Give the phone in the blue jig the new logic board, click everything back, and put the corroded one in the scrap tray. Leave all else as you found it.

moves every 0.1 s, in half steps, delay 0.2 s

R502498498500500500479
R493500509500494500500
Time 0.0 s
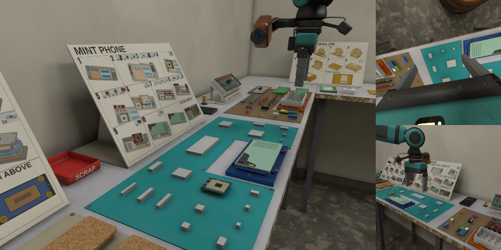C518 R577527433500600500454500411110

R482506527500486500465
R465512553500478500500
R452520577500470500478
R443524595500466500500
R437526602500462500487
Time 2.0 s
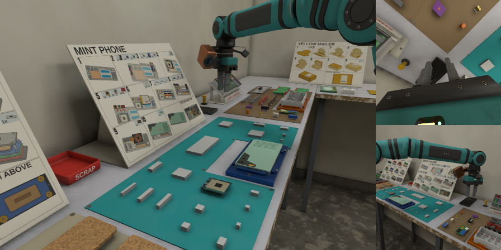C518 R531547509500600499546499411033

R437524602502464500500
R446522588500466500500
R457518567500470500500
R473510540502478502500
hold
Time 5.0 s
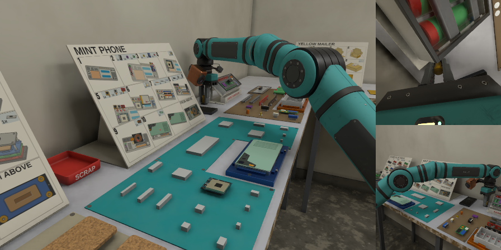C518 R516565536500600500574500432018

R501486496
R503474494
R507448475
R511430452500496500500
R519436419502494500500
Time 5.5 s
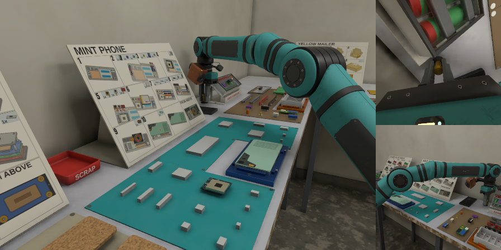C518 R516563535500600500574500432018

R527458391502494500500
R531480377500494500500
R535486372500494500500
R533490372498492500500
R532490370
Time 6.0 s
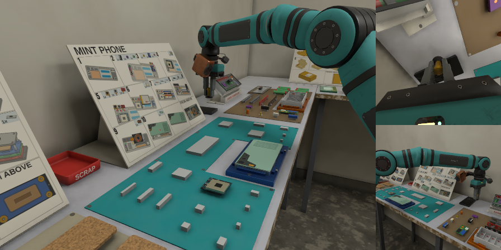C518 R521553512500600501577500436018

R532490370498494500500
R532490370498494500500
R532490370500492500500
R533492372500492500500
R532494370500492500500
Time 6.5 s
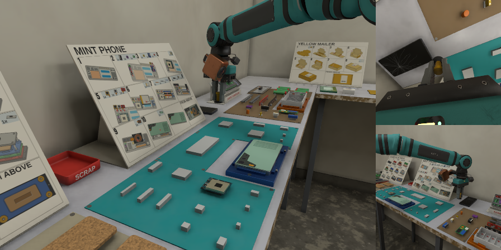C518 R528552484500600501580501440018

R531496373498494500500
R531498373498494500500
R533498372498494498500
R532500370498492498500
R532500370
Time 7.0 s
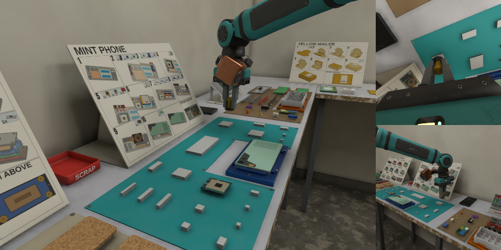C518 R534552459500600501583501444018

R533502372500494500500
R533502372500494500500
R531502373500492500500
R533504372498492500500
R531504373498492500500
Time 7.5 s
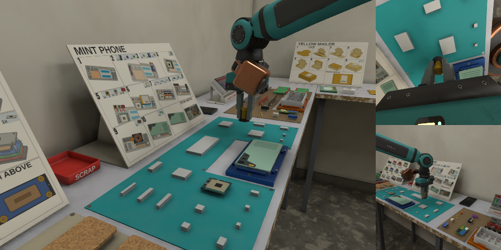C518 R540553431500600501585500448018

R532506378498494500500
R524512400498494500500
R520518427
R510522458
R505520479500498500500
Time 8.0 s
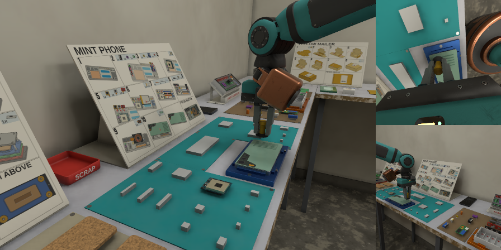C518 R546555405500600501588500453018

R501516494
R502512498
hold
hold
hold
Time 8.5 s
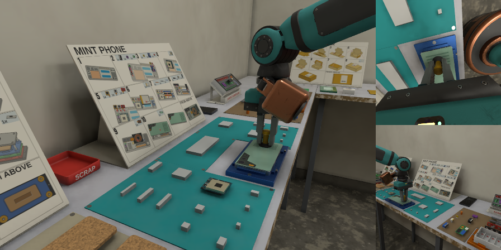C518 R547560402500600500589500454018

R502480500
R502464500
R502462498
hold
hold
hold
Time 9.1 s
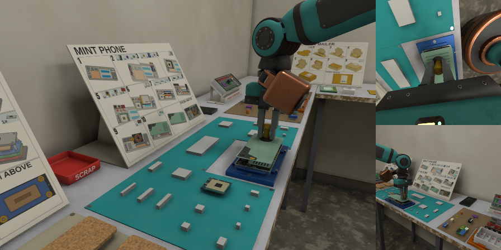C518 R547555402500600500589500454018

hold
hold
R500498500
hold
hold
R502498500
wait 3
R483496510
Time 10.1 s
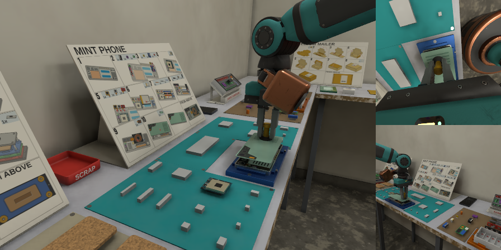C518 R547555402500600500589500454018

R463494523
R435492539
R414490552
R403492558
R399496560
R399502560
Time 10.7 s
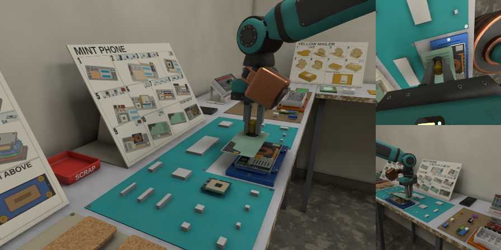C518 R537554408500600500589500454018

R403506558
R420514547
R442520534
R468526517
R487528506
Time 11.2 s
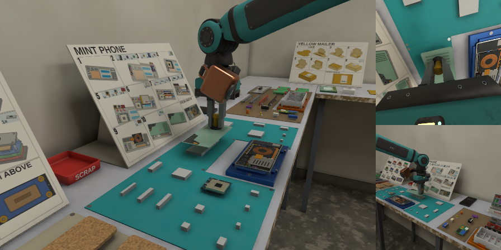C518 R515556423501600500589499454018

R498526498
R502522498
R502520498
R502518498500500502500
R502512498506500511500
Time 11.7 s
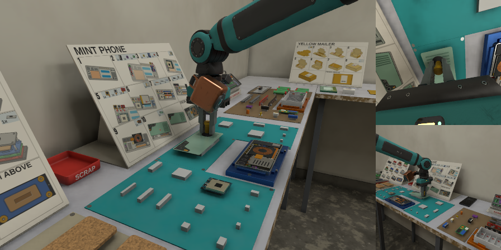C518 R512561424500600500589500454018

R502508498511500521500
R502508498514500526500
R502508498514500528500
R502510498509500521500
hold
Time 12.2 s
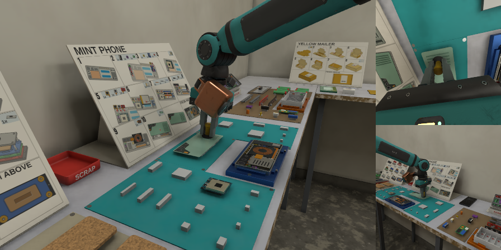C518 R512562424490599505588511454018

hold
hold
R502498498
R503484495
R516464486500500498500
R534446471497500494500
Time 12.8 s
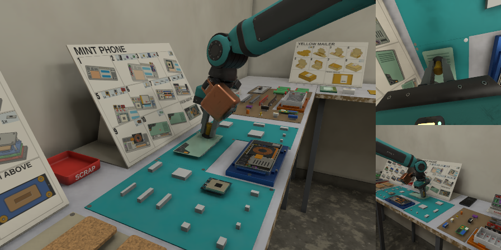C518 R512562424482598509587520455018

R560448451497500490500
R578466437494500487500
R589486427494500485500
R591496425492500485500
R591502425492500485500
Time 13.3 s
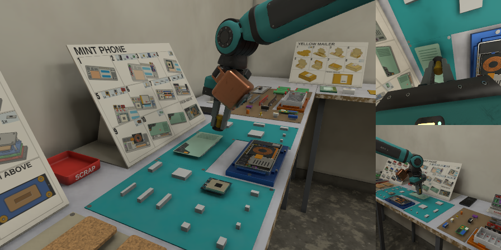C518 R523554416487599507588515454018

R587506427492500485500
R574516439492500485500
R554526456494500489500
R531528476
R514522488497502496500
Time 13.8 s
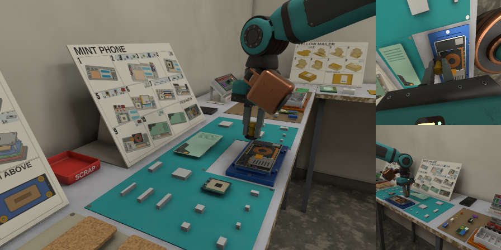C518 R541556400497600501589503454018

R505516495
R502512498
hold
R502504498
hold
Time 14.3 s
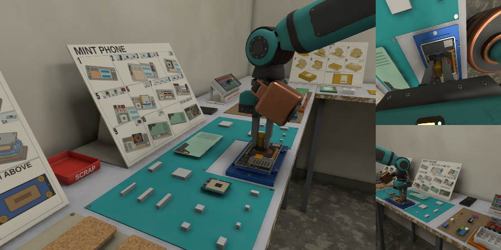C518 R543560398500600500588500453018

hold
R502484498
R502468498
R502464498
hold
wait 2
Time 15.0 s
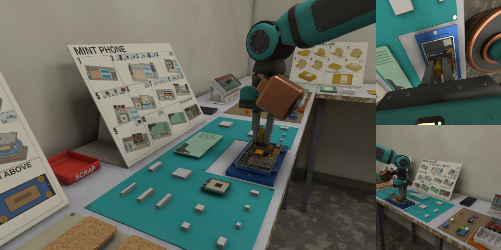C518 R543556398500600500588500453018

R495492521
R490488544
R482486577
R478486600
R476488614
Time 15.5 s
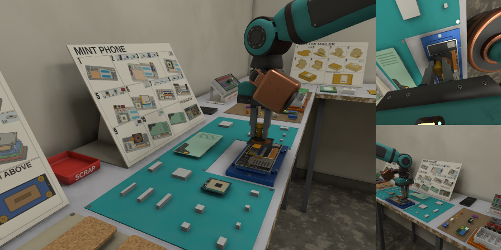C518 R542555403500600500588500453018

R474490619502500500500
R474492619
R474496619
R474500619
R474504619
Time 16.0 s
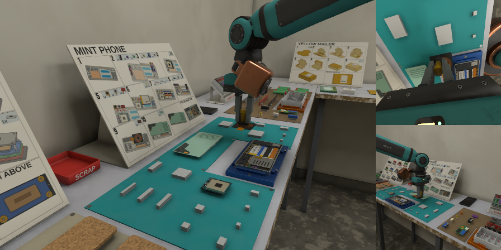C518 R537553429500600499588500453018

R474506617
R475510610
R480516592
R485522567
R491526538
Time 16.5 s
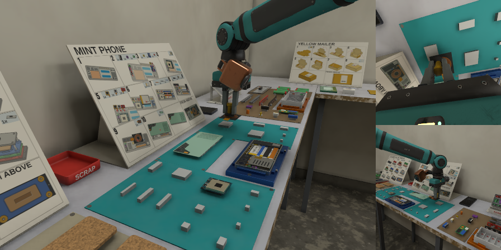C518 R531555455500600499588500453018

R496530515
R500526500
R502522498
R502520498
R502518498500500502500
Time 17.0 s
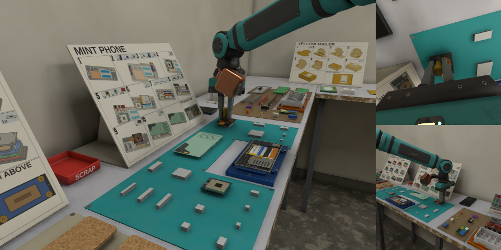C518 R530562462500600500588500453018

R502510498505500509500
R502508498511500519500
R502508498514500526500
R501508496514500528500
R501508496511500521500
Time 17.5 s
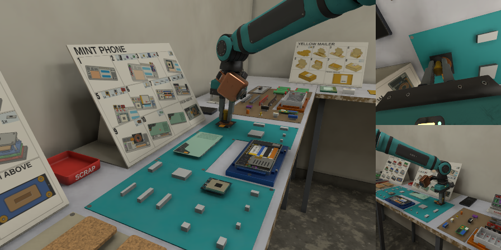C518 R530562462493600504588508453018

R502510498
hold
hold
R502500498
R501486494
R503464475500500498500
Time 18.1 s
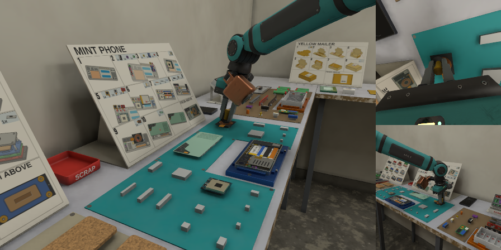C518 R530562462482598510587521454018

R505444449
R511446416497500494500
R515462391495498493500
R517480376495498491500
R516486371495500493500
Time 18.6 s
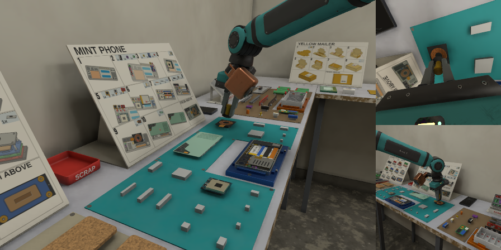C518 R530555454483598509587519454018

R516490369495500493500
R516492369495500493500
R516496371495500491500
R518500370495500491500
R518504370495500491500
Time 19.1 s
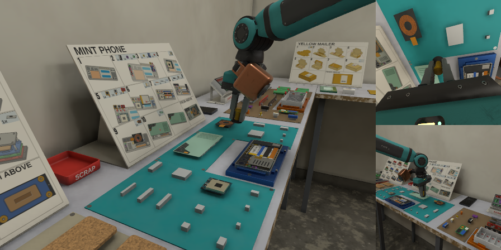C518 R534553427489599506588512454018

R516506371495500493500
R516508371495500493500
R515510377493500493500
R514518397493500493500
R510526426495500495500
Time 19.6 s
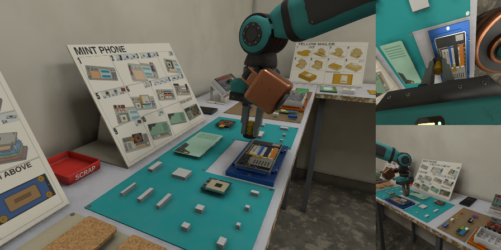C518 R537554398496600503588505454018

R506528457
R503524479498500498500
R501516494
R500512500
hold
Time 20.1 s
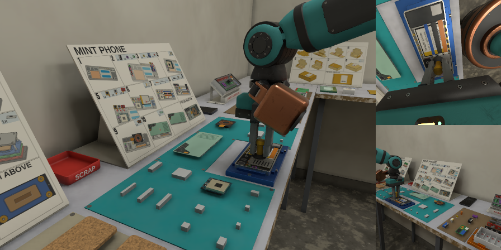C518 R539559383500600501589500453018

R502504500
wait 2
R502484500
R502468500
R502464498
hold
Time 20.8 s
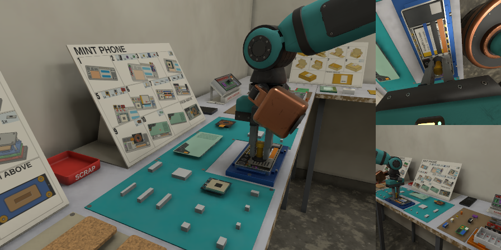C518 R538558383500600500588500453018

hold
hold
hold
R479492497
R453488492
R417486485
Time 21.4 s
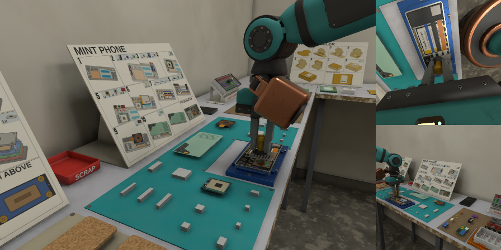C518 R538556383500600500588500453018

R392488479
R377492475
R373496473
R373502473
R377506475
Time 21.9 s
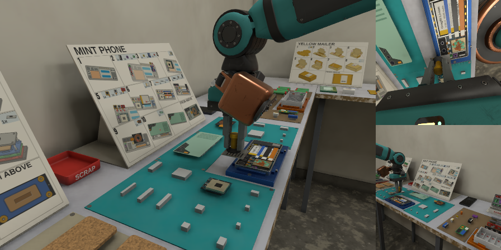C518 R521554380501600500588500453018

R398516478
R425522484
R460528491
R483530496
R498528498
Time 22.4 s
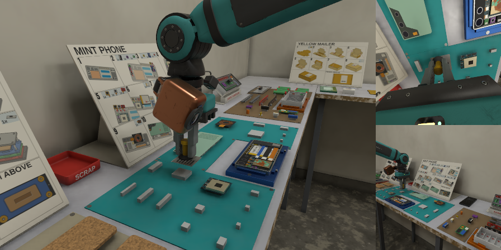C518 R496556376501600500588500453018

R502522498
R502520500
R502518500500500502500
R502512500505500509500
R502510500511500521500
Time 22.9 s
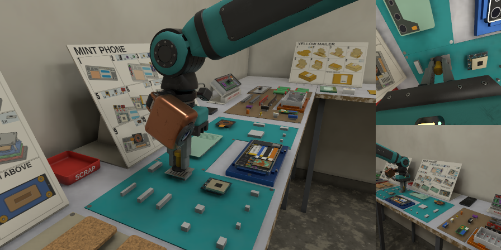C518 R494563375500600500588500453018

R502510498514500526500
R502510498514500528500
R502510498511500521500
hold
R502512500
